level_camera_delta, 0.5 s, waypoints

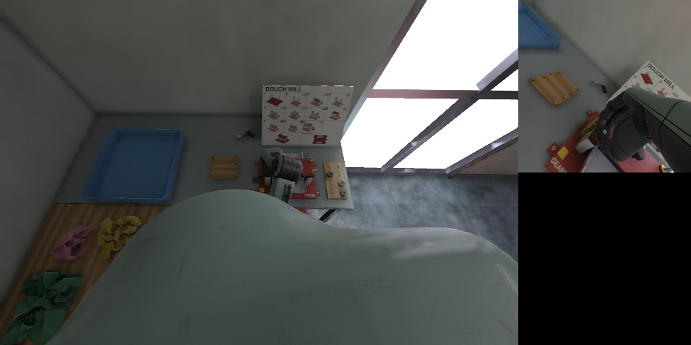R 40 754 395, 0 100 0, -21 0 98, 16, tips 9 39 147, 32 72 149, 9 76 149, -13 50 68. Base. Camera 1699, 0 89 45, 100 0 0

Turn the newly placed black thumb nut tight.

R501499501500541500486t525539483i496485494m498481491r499501499 B500500500
